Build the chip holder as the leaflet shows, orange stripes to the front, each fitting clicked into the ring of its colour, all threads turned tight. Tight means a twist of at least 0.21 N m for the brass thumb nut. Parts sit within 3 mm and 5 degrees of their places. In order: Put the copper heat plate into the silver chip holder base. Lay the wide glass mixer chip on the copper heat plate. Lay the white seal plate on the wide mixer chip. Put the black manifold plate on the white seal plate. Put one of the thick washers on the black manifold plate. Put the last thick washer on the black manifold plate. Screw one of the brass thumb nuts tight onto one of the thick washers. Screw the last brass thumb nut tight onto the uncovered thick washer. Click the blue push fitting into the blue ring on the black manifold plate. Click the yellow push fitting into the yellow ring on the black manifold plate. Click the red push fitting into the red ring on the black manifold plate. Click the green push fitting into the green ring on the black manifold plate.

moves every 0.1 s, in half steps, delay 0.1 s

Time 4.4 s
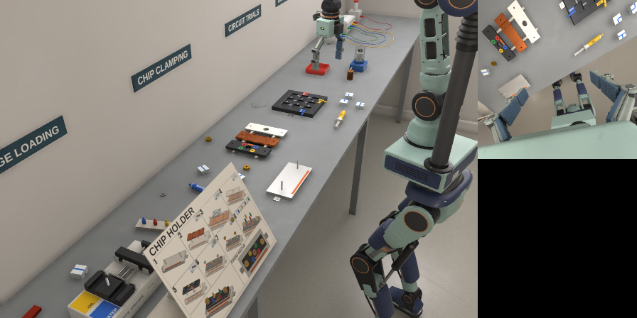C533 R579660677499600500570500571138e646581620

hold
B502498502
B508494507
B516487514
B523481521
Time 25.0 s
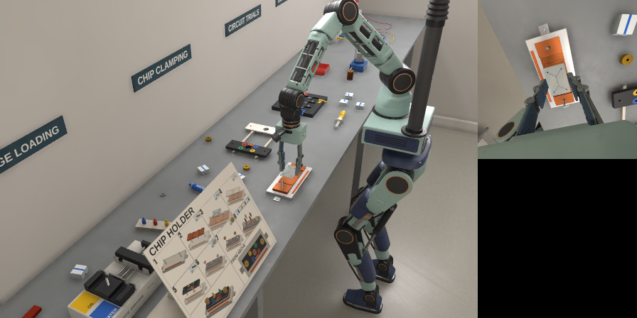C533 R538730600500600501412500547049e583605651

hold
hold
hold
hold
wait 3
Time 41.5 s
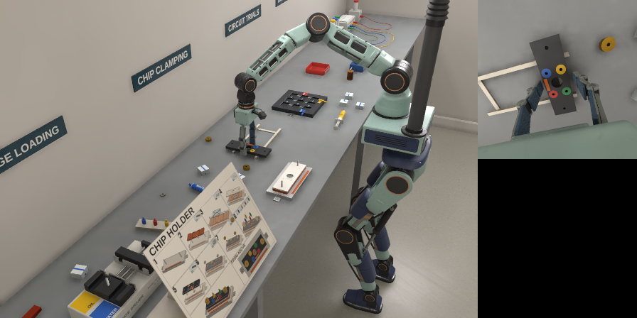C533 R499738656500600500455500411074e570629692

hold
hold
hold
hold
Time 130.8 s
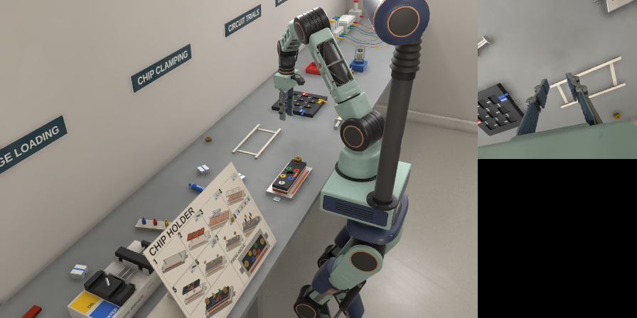C533 R541714683500600500441500419045e553601607

hold
R476502500500476502500
R450504498502450502500
R432504499504432502500
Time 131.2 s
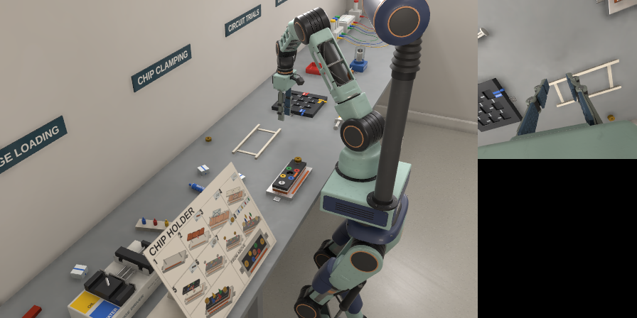C533 R537715683499600500452500412045e553601608

R424504498504422502500
R420504498504418502500
R418506498504418504500
R418506498506418504500
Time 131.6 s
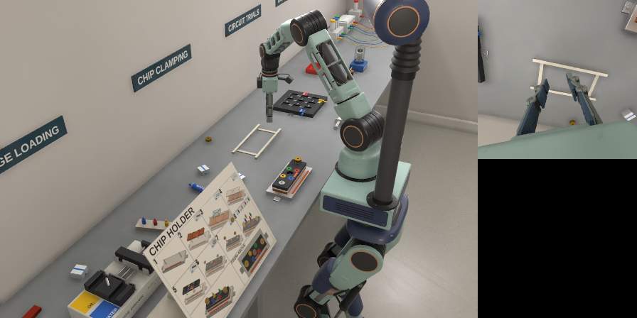C533 R520716682498600503508503400045e550603608

R420506498506418502500
R420504498506418500500
R420506498506418500500
R420506498508418501500
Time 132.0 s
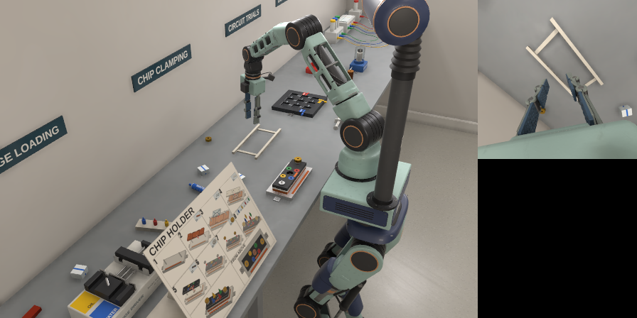C533 R502717682496600505565507424045e547607611

R418506498508418501500
R418504498508418499500
R420504498510418499500
R420506498510418499500
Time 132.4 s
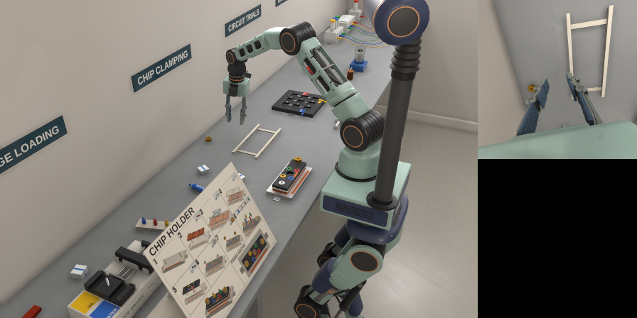C533 R485718681493599507597509476045e543613614

R420506498510418497500
R418506498512418497500
R420508498512420497500
R424522498512424497500
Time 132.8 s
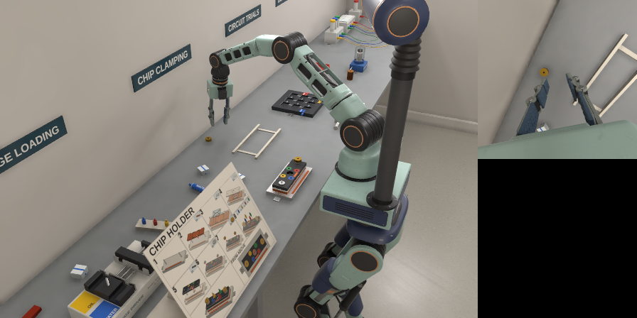C533 R469719681490599510595506531045e537621617

R432540499510432497500
R456550499508454497500
R480550500504480500500
R496530498
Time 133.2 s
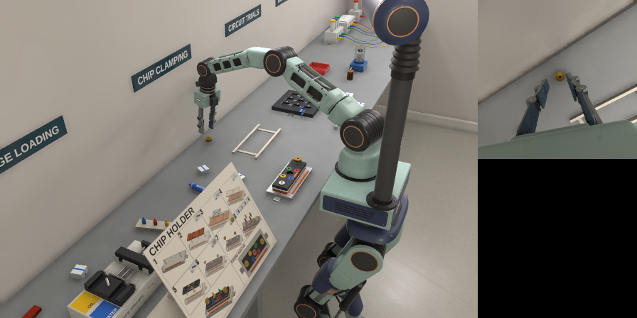C533 R455728680488599512569500572045e530634620

R500510500
hold
hold
R508522505
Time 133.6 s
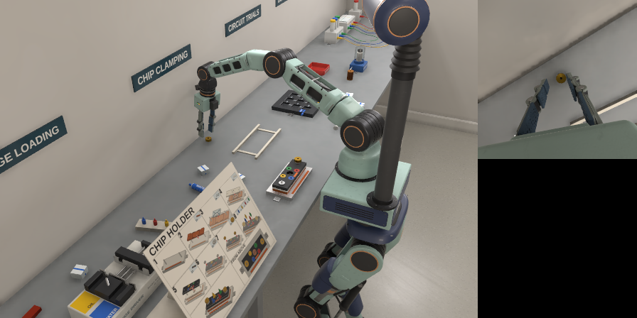C533 R455730680488599512569500573045e529635620

R515542507
R512548505
R502534502
R500518502
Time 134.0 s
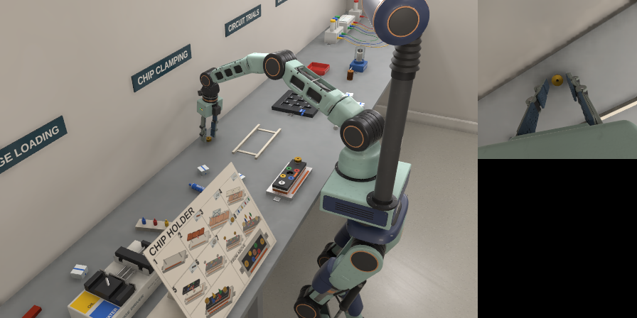C533 R457738681488599512569500573045e530637622

R500506500
hold
R500500500500498502475
hold
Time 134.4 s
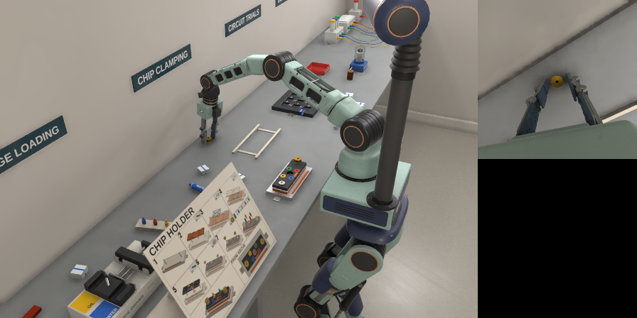C533 R457740681488599512569500573045e529639622

R500500500500500500500
hold
R500500500
hold
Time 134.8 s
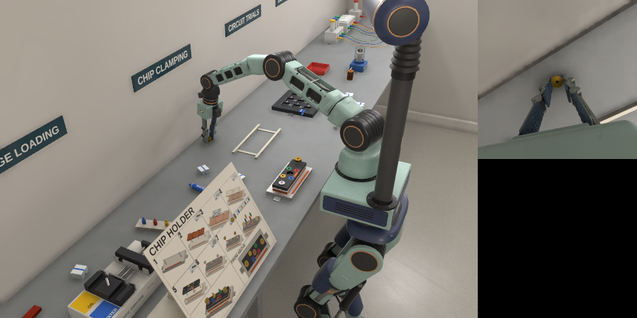C533 R457740681487598512568500573027e529638622

hold
R500500500500500500504
hold
hold
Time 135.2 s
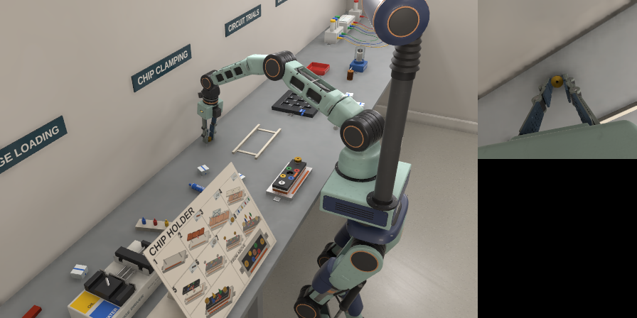C533 R457740681487598512568500573027e530638622

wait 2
R502468500
R506434502500496500500
R524412502500486498500e532450500
R544414505500474494500e544444505
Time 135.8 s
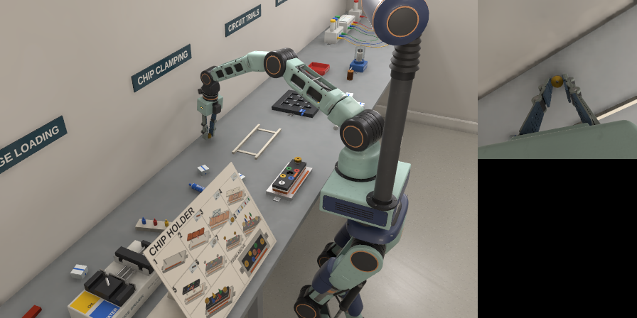C533 R457733681487598512567500574027e531634621

R567434507499458492500
R585458508497448492500
R595480509497442492500
R597488511497440492500
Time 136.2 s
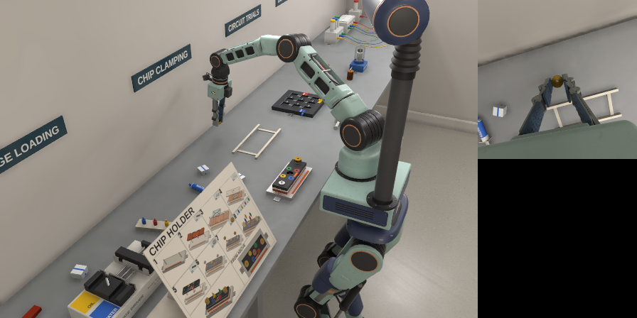C533 R468719682489599509548497588027e543622623

R595494511498440494500
R595496511496440494500
R597496509496440494500
R597496509496440496500
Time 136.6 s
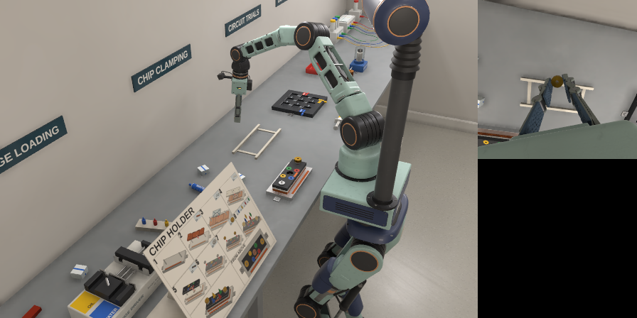C533 R492717685491600503500497600027e557615627

R595494509496442496500
R597494511496440496500
R595494511496440498500
R595494511496440500500
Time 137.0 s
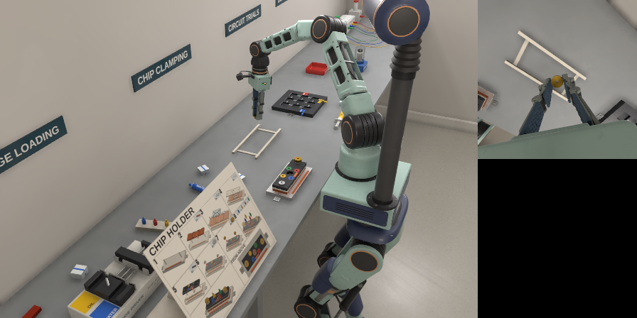C533 R513716687494600497456500590027e571612629

R597494509494440500500
R595496509494440500500
R597496511494440502500
R595494511494440504500
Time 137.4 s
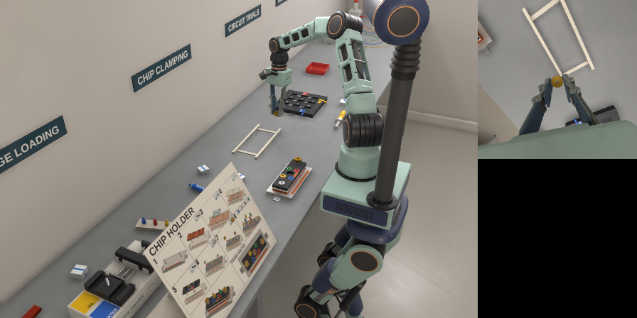C533 R534715689496599491421502562027e585611630

R597494511494440504500
R591496509494444504500e557514506
R577496508494452502500e549514506
R559496506494464502500e533512506
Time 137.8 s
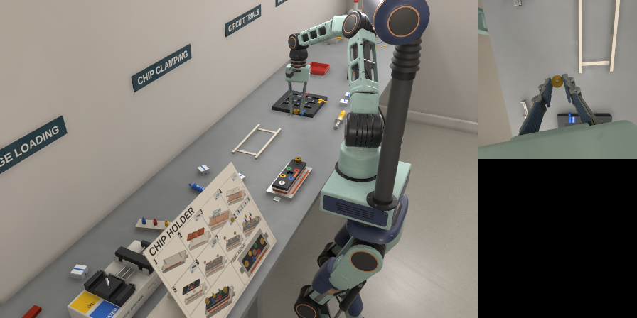C533 R552714691498599486404502527027e598612631

R530498502496480502500
hold
hold
hold
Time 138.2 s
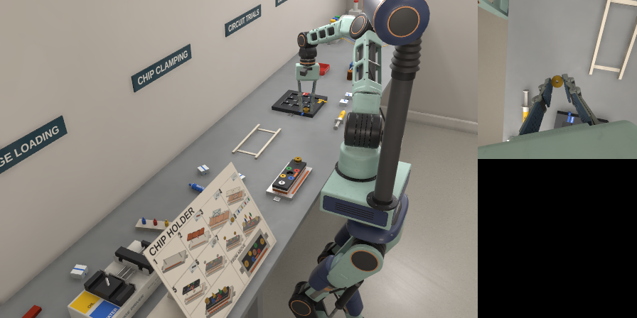C533 R563713692499598483400500505027e603614632

hold
B498503500
B496507500
B493513500
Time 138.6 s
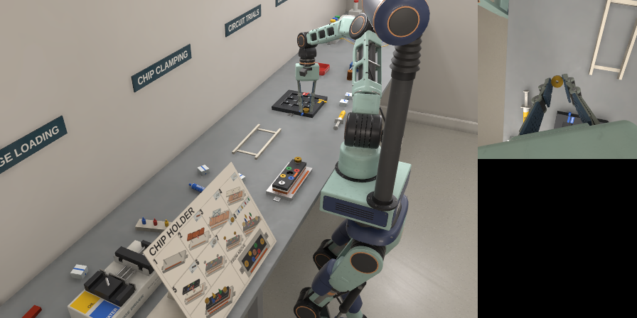C533 R563713692499598482400500505027e603614631

B490518500
B487522500
B485526499
B483530499
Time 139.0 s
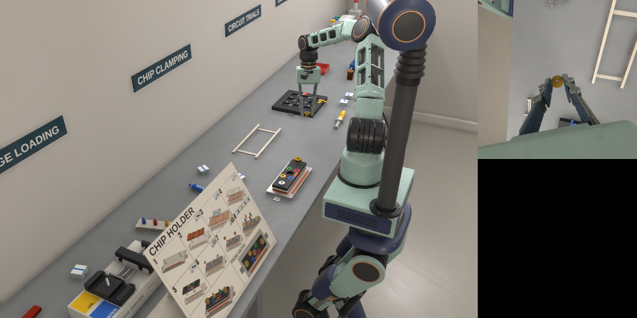C533 R563713682499598482400500505027e603614623

B481532499
B479534500
B479536500
B479537500
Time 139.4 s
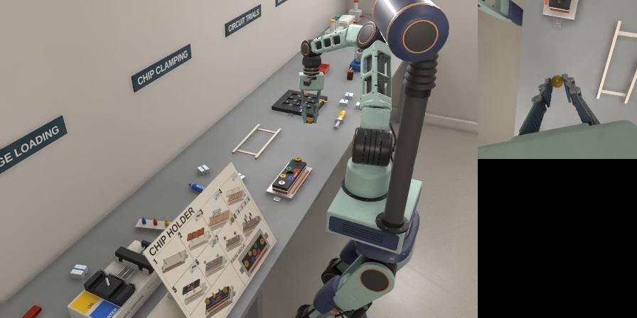C533 R564713665499598483400500505027e604614607

B479537499
B479535499
B480534499
B481532500
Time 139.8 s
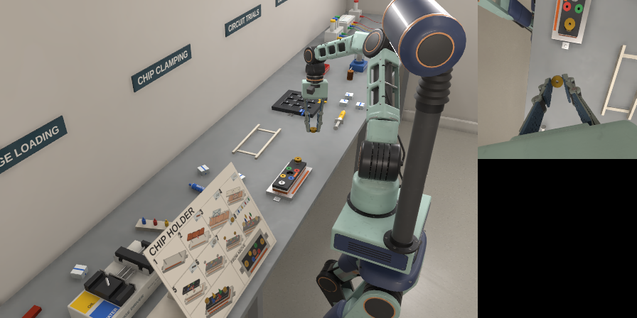C533 R565713647499598483400500505027e604614589

B483530500
B485527500
B487523499
B489518499
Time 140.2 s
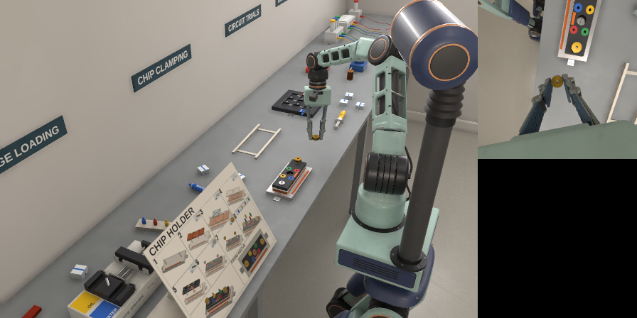C533 R565713634499598483400500505027e605613573

R500500502 B492513500
B495508500
hold
B501503500
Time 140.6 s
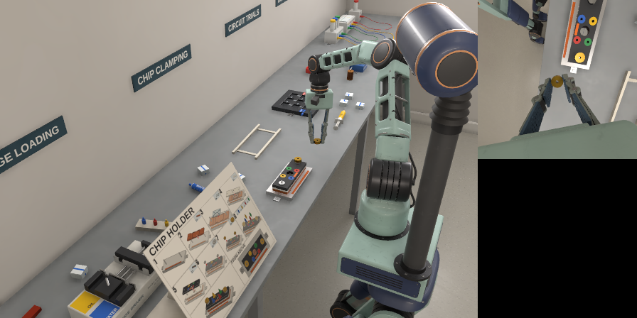C533 R565713627499598483400500506027e605614566

B502507500
B502512500
B503517500
B504522500
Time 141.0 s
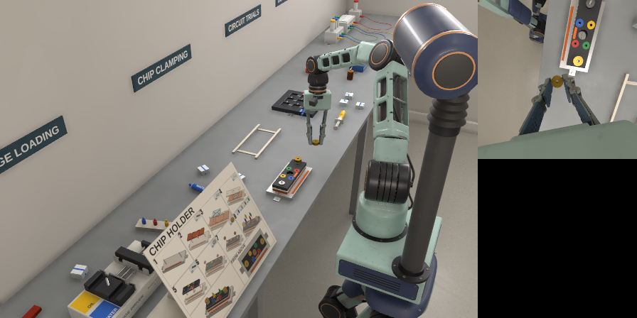C533 R563713624499598483400500506027e603614564

B505526499
B505530499
B506532500
B507534500
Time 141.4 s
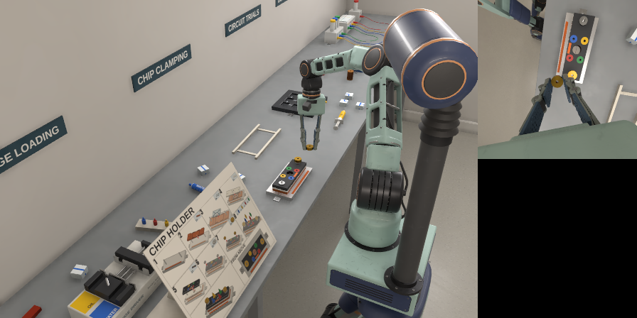C533 R556713615499598482400500506027e596614556

B507536499
B507537499
B507537500
B507536500
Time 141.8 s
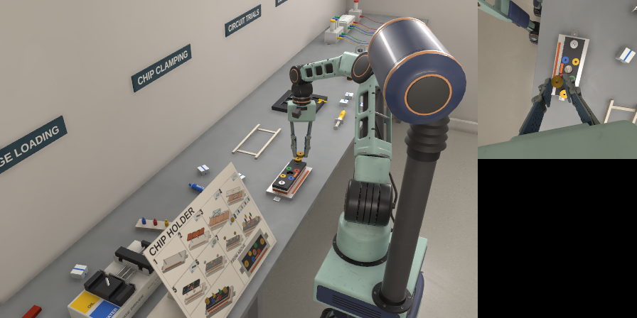C533 R546713602499598483400500506027e586614543

B507535499
B506533499
B506531499
B505527500
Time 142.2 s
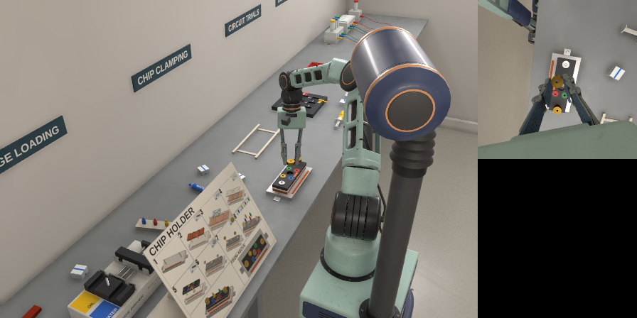C533 R536713591499598483400500506027e576614531

B505524500
B504519500
B503515500
B502510500
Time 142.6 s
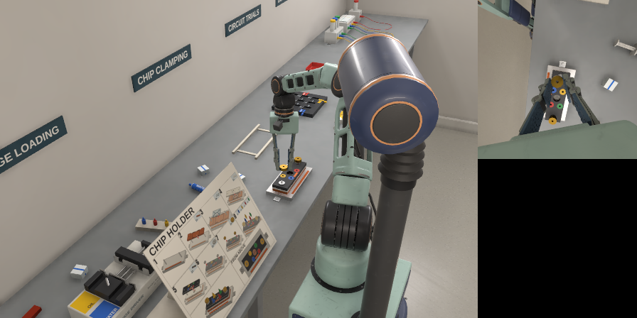C533 R530713583499598483400500506027e569614523

hold
hold
hold
hold
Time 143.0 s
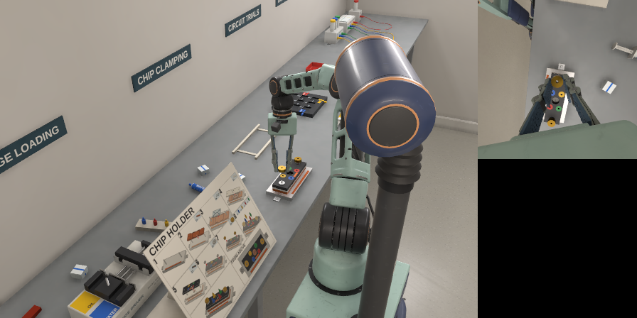C533 R528713582499598483400500506027e568614521

hold
R494514497500498500500
R489526493
R487530493500498500500
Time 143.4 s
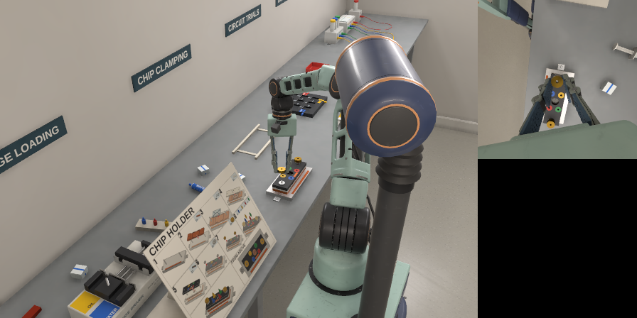C533 R528715581499598482400500505027e568614521

R492524495
R496514498
hold
hold
